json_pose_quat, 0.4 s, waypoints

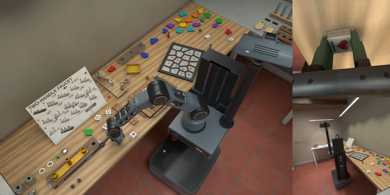R 425 -314 22, 0 0 -100, 7 -100 0, 34. Base. Camera 832 238 1419, -45 -35 -82, -60 80 -1
{"arm": {"position": [0.425, -0.314, 0.022], "rotation": [0.000, -0.999, -0.033, -0.002], "gripper": 0.034}, "base": [0.000, 0.000, 0.000]}

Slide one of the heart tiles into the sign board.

{"arm": {"position": [0.425, -0.315, 0.030], "gripper": 0.022}}
